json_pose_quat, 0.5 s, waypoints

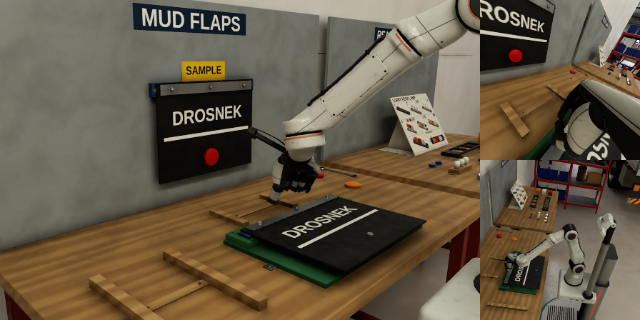R 653 12 80, 37 2 -93, 38 -92 13, 0, tips 24 51 155, 26 79 157, 10 63 94, -14 60 84, -31 58 76. Base. Camera -71 893 460, 68 -70 -23, -71 -70 1
{"arm": {"position": [0.653, 0.012, 0.080], "rotation": [0.027, 0.961, 0.204, 0.186], "gripper": 0.000, "thumb": [0.024, 0.051, 0.155], "index": [0.026, 0.079, 0.157], "middle": [0.010, 0.063, 0.094], "ring": [-0.014, 0.060, 0.084], "little": [-0.031, 0.058, 0.076]}, "base": [0.000, 0.000, 0.000]}

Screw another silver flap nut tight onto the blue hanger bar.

{"arm": {"position": [0.622, 0.087, 0.070], "rotation": [-0.007, 0.901, 0.429, 0.073], "thumb": [0.024, 0.055, 0.153], "index": [0.026, 0.076, 0.156], "middle": [0.010, 0.064, 0.092], "ring": [-0.014, 0.060, 0.082], "little": [-0.030, 0.059, 0.075]}}
